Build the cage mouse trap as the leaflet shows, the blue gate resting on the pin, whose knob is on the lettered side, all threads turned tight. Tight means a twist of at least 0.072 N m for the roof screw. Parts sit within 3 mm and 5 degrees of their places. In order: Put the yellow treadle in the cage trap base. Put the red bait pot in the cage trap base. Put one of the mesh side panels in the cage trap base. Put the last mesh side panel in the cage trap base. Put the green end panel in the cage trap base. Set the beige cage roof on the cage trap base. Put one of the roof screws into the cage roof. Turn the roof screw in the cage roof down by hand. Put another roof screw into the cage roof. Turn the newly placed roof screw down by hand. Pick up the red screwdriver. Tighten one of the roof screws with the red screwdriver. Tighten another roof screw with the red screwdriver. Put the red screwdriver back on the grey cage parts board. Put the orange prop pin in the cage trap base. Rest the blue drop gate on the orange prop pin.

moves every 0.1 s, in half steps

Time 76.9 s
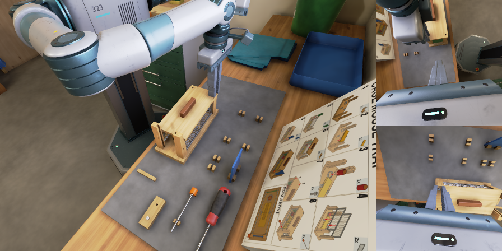C549 R516615383500600500455500411014e447551333 L521596414484594470413500549000e571536509

R497498501500426500500
R496498500500518500486
R496498500500596500500
R496498500500636500500e503488503
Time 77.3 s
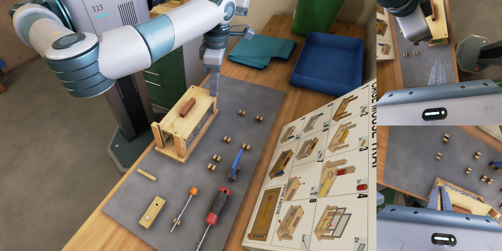C549 R516615383500600500476500403008e447552333 L521596414484594470413500549000e571536509

R496498500500648500500
R497498501500650500500
R497498501500652500500
R497498501500652500500
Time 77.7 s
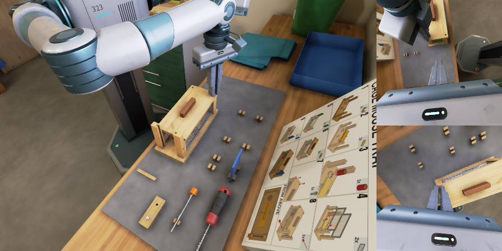C549 R516615383500600500408500461008e447549333 L521596414484594470413500549000e571536509

R497498501500652500500
R497498501500652500500
R497498501500652500500
R497498501498652499500
